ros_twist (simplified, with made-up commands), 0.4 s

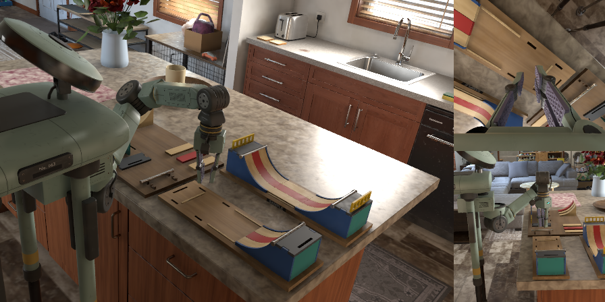R 490 -202 137, 1 -1 -100, -49 87 -1, 21. Base. Camera -447 -928 837, 73 51 -46, 62 -78 10

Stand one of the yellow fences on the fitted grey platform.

twist: {linear: {x: 0.010, y: 0.239, z: -0.002}, angular: {x: 0.00, y: 0.00, z: 0.49}}
gripper: {position: 0.021}
cmd_vel: {linear: {x: 0.000, y: 0.000}, angular: {z: 0.000}}
